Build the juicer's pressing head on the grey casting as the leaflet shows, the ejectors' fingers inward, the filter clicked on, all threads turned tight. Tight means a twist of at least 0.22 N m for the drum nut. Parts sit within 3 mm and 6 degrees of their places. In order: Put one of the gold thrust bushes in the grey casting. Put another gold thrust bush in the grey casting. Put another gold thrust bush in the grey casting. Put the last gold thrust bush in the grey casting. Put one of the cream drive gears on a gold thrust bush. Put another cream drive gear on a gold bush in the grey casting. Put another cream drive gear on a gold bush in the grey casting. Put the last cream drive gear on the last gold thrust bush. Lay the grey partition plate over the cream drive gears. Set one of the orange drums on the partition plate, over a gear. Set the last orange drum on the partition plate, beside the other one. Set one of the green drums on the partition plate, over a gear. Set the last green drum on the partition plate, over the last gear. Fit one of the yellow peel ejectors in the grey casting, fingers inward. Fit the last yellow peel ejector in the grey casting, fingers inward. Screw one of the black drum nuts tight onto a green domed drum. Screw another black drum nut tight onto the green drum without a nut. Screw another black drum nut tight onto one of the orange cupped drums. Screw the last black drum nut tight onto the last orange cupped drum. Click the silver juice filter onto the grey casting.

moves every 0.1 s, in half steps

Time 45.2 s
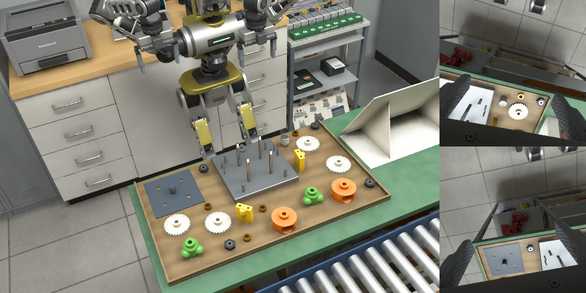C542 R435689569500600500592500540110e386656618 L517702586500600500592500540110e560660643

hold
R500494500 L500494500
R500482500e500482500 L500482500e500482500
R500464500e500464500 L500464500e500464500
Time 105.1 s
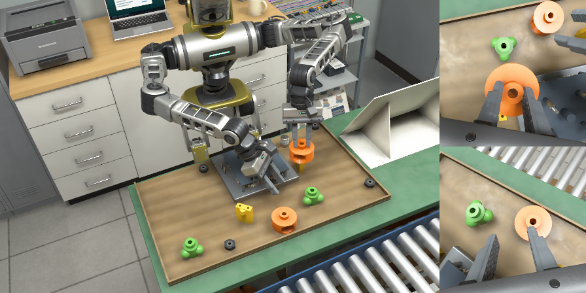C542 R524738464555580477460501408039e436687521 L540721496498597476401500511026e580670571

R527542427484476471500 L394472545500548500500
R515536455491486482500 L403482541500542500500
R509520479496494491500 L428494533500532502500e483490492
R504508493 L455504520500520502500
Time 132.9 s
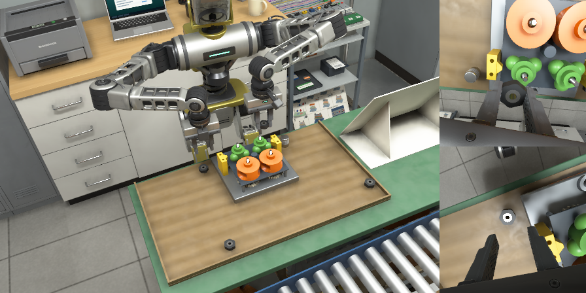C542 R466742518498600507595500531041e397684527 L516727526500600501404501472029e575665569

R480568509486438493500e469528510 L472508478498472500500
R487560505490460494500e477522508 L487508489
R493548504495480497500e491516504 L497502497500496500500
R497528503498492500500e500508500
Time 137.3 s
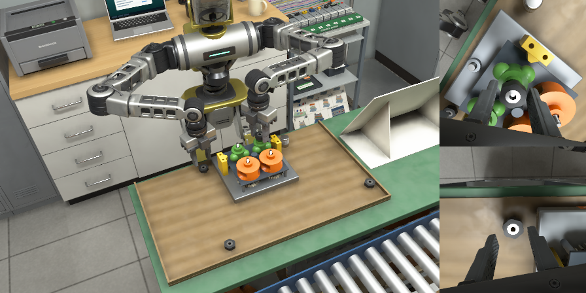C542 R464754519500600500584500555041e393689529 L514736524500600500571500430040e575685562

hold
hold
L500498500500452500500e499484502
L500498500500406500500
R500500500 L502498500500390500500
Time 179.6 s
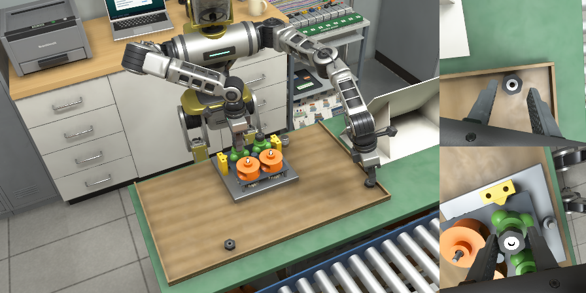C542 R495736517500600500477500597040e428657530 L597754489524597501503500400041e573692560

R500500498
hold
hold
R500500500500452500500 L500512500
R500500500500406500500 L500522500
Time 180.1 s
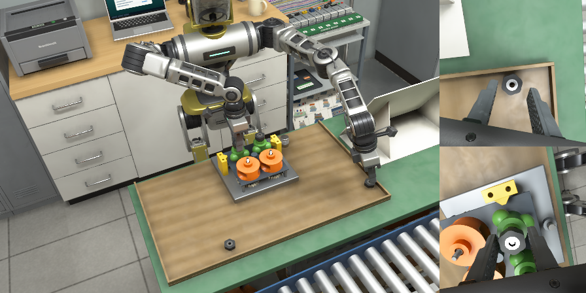C542 R495736516500600500464500593040e428658530 L597755489524597501503500400041e573693560

R500500500502390500500 L500526498
R500500500500390500500 L500524500
R500500500500390500500 L500522500
R500500500500388500500e494516493 L502518500
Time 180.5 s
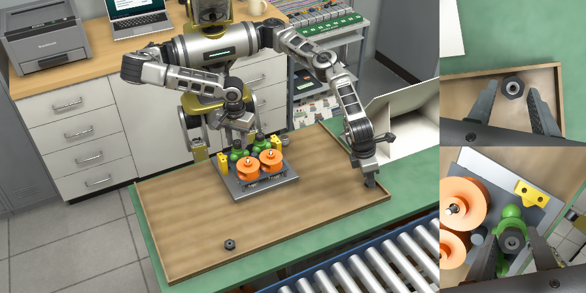C542 R495736516500600500407500537040e426664527 L597760489524597501503500400041e572696559

R502500500500388500500 L500514500
R500500500500388500500 L500512500
R500500500500390500500 L500510500
R500500500500390500500 L500510500
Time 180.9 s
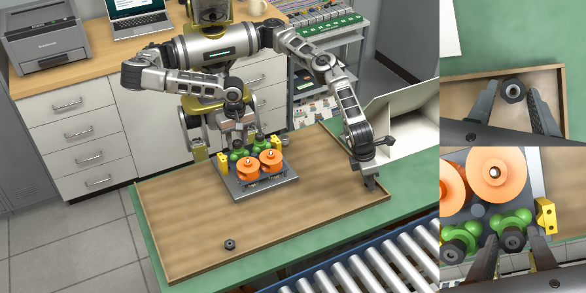C542 R495736516500600500410500455040e425668525 L597763489524597501503500400041e571697559

R500500500502388500500 L500506500
R500500500502388500500
R500500500500388498500e497512497
R500500500500388498500
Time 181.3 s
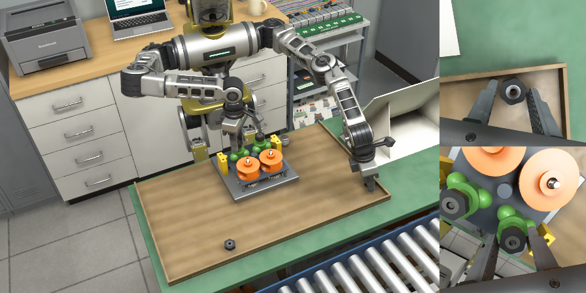C542 R495736516500600500473500404040e424673524 L597764489524597501503500400041e571698559

R500500500500390500500 L500500500
R500502500500390500500
R500500500500388500500
R500500500500388500500e497512497
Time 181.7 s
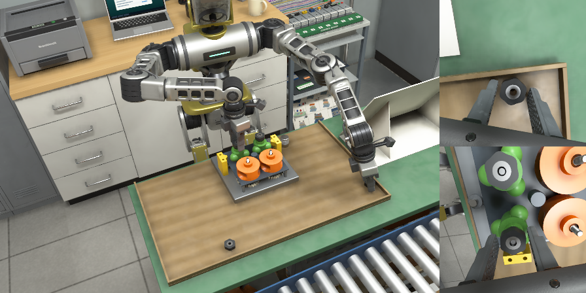C542 R495736516500600500554500416040e423676523 L597764489524597501503500400041e571698559

R500500500500390500500
R500500500500390500500
R500500500500388500500
R500500500500388500500e500508498
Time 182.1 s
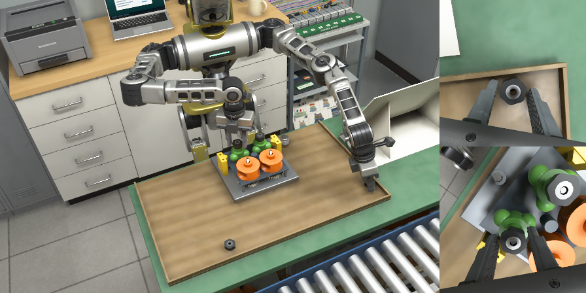C542 R495736516500600500599500483040e423679522 L597764489524597501503500400041e571698559

R500500500500388500500
R500500500500392500500
R500500500500410500500
R500500500500434500500
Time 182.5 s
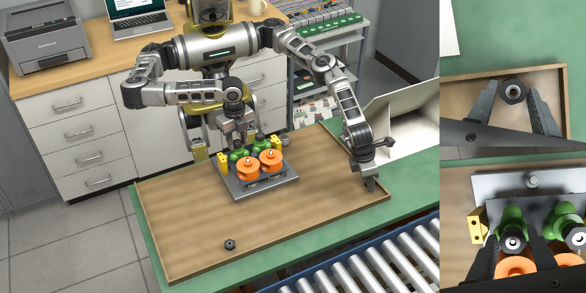C542 R495736516500600500583500556040e423681522 L597764489524597501503500400041e571698559

R500502500500464500500
hold
hold
R500498500500502500478 L500500500500498500477
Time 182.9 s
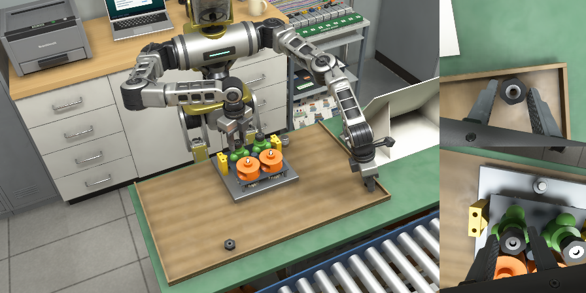C542 R495737516500600500572500569040e423682522 L597764489524597501503500400041e571698559

hold
R500500500 L500500500500500500500
hold
hold
hold
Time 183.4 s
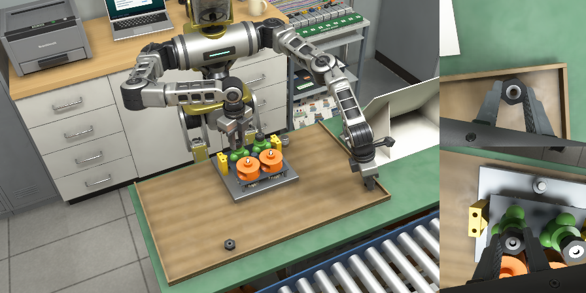C542 R495736516500600500573500569029e423682522 L597764489524597501504500400029e571698559

R500500500500546500500
R500500500500592500500e503484503
R500500500500610500500
R500500500500612500500
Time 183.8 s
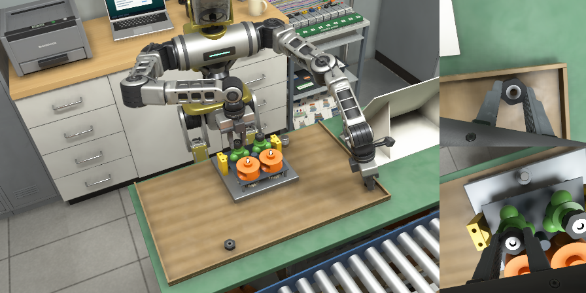C542 R495736516500600500598500521029e423680522 L597764489524597501504500400029e571698559

R500500500500612500500
R500500500500610502500
R500500500500610500500
R500500500500612500500e501482504
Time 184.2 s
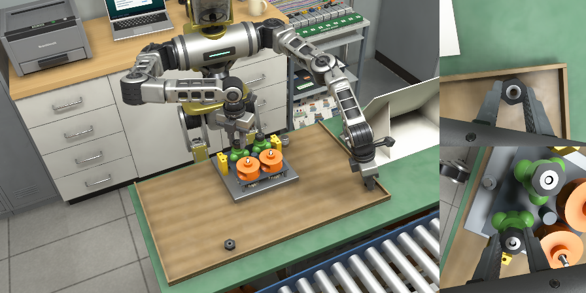C542 R495736516500600500581500442029e423678522 L597764489524597501504500400029e571698559

R498500500500612500500
R498500500500612500500
R498500500500612500500
R498500500500612500500e503482505
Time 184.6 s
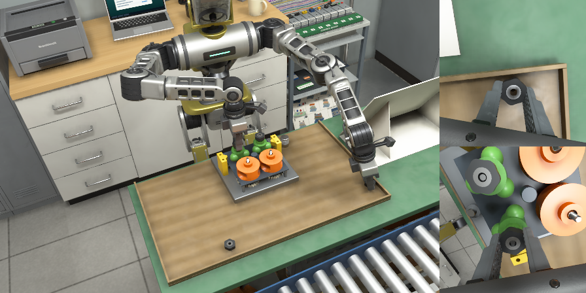C542 R495737516500600500511500401029e423675523 L597764489524597501504500400029e571698559

R498500500500612500500
R498500500500612500500
R498500500500612500500
R499500502500610500500e504478507
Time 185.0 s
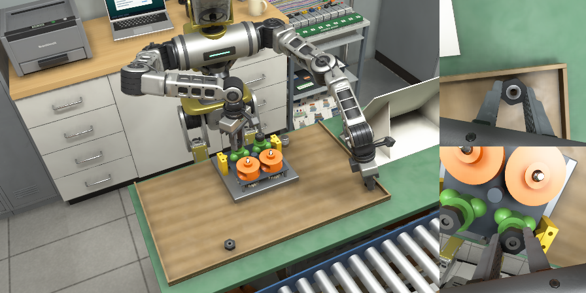C542 R495737516500600500434500425029e424671524 L597764489524597501504500400029e571698559

R499500502500608500500
R499500502500602500500
R499500502500578500500
R499500502500554500500
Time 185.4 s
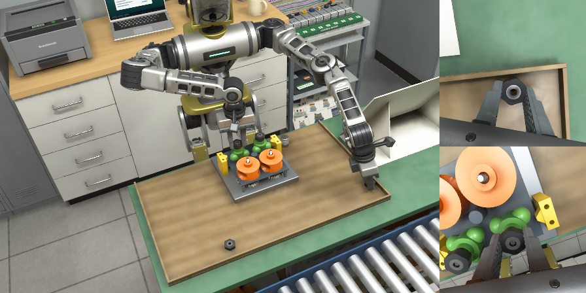C542 R495737516500600500401500487029e425667526 L597764489524597501504500400029e571698559

R499500502500544500500
R499500502500540500500
R499500502500526500500
hold
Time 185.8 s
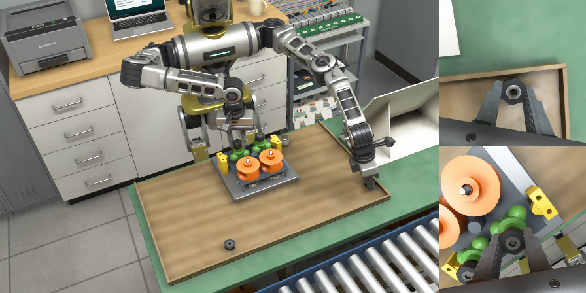C542 R495737516500600500401500512029e425666526 L597764489524597501504500400029e571698559

hold
R500500502500502500512
hold
R500500500500502500500
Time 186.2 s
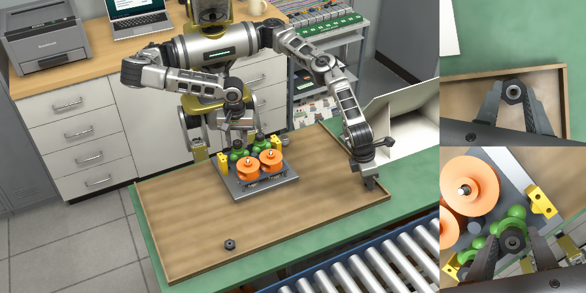C542 R495737516500600500401500513041e425666526 L597764489524597501504500400029e571698559

hold
R500500500
hold
hold
R500476500 L500474500
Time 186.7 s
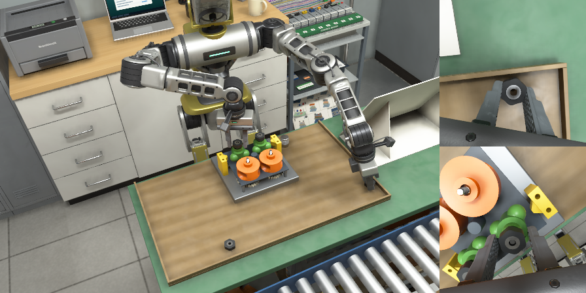C542 R495736516500600500401500514041e425666526 L597763489524597501504500400029e571698559

R500454498 L494444501
R497452488498496500500 L475420506500502500500
R496466474492488500500e498482509 L449414511500504500500
R494484444484476500500e497492505 L421418516500506500500e519430520
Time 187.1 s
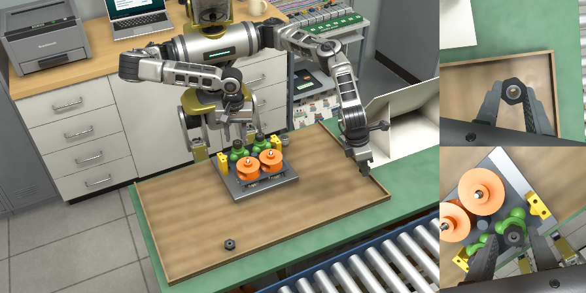C542 R494727512500600496400500507041e424662528 L589746490525597500501499400029e576688562

R491500416477464500500e493506498 L400428521502506500500
R486516394473456499500 L389442524502508501500
R485526382468450496500 L382452524500508502500
R486532380465448492500 L379460527500508502500
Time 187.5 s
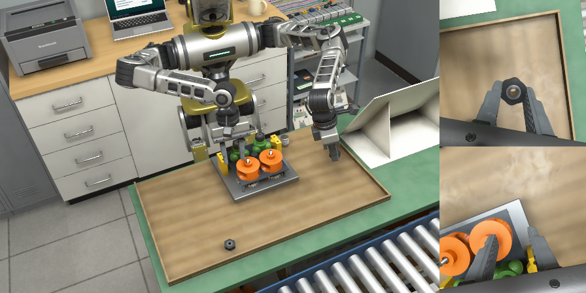C542 R492731489507597476404500474041e421666526 L565734496525597498496499400029e576676565

R486536380466448488500 L374466526502508501500
R486540380467450486500 L373472526502508501500
R488542379471450483500 L373476526500510500500
R489544385472450480500 L378482525500510500500
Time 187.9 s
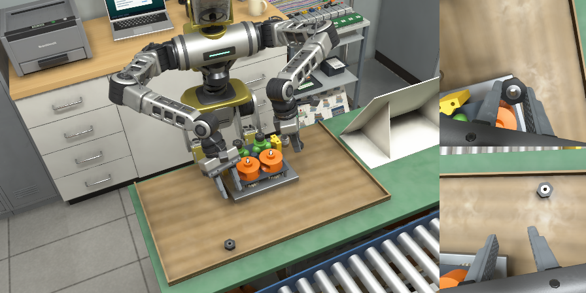C542 R489740463529588462420500439041e414678523 L538728501525597497489499401028e568670562

R489544391474452478500 L386488523500508502500
R490542402478458479500 L414498518502506501500
R491540409482464480500 L443506512
R494536429485470483500 L469508508500502502500
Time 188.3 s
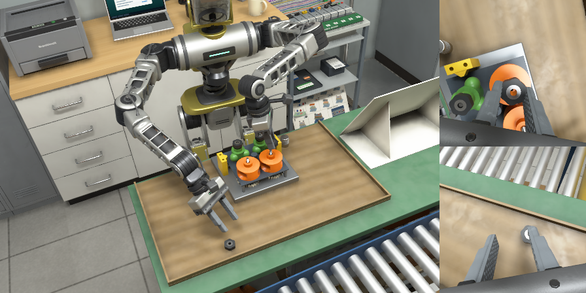C542 R487749443553576463442500418041e414696521 L521728505524597497485500401028e559668558

R494534452490478486500 L486504503
R497522474496488491500
R499512490
R501502498
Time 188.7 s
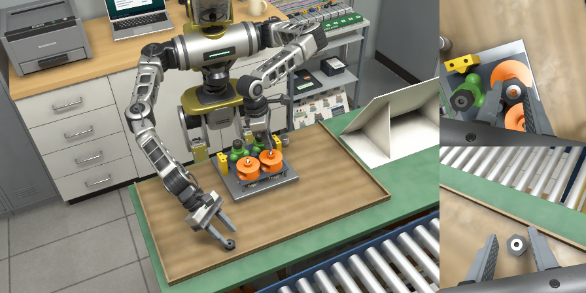C542 R486753438560572465449501414041e421704521 L520728505524597496485500401028e558669558

hold
hold
L502508500
L502516500500500498500
L502522500
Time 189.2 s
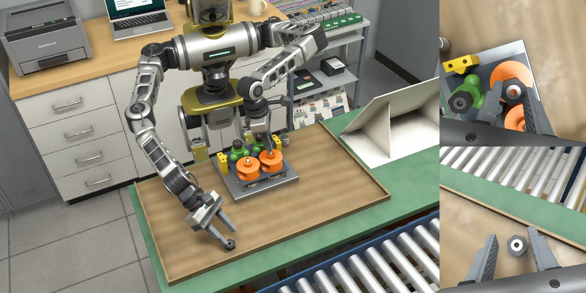C542 R486752438560572465449500414041e421704521 L521730505524597496485500401028e558669558

L500524498
L500522500
L500518500
L500514500
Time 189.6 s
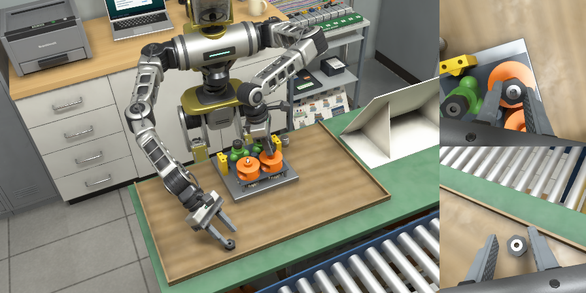C542 R486752438560572465449500414041e421704521 L521734505524597496485500401028e558671557

L500508500
hold
hold
L500502500500500500517
hold
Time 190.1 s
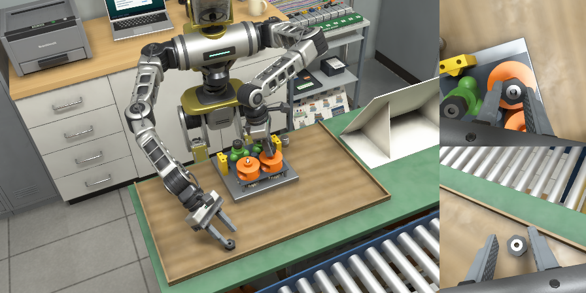C542 R486752438560572465449500414041e421704521 L521735505524597496485500401029e559672557

hold
hold
L500500500501500504500
L502502500502500516500
